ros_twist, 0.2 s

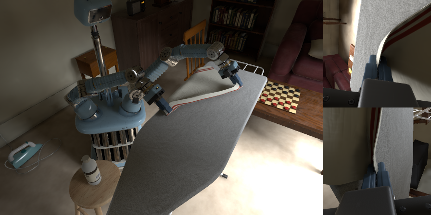R 556 321 908, 57 58 -59, 42 42 81, 6. L 424 741 907, 45 54 -71, -45 -54 -71, 6. Camera 1224 158 1521, -74 15 -65, 20 98 0

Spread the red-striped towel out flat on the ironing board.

right_twist: {linear: {x: 0.001, y: 0.002, z: -0.001}, angular: {x: 0.00, y: 0.00, z: 0.00}}
right_gripper: {position: 0.000}
left_twist: {linear: {x: 0.000, y: 0.000, z: 0.000}, angular: {x: 0.00, y: 0.00, z: 0.00}}
left_gripper: {position: 0.000}
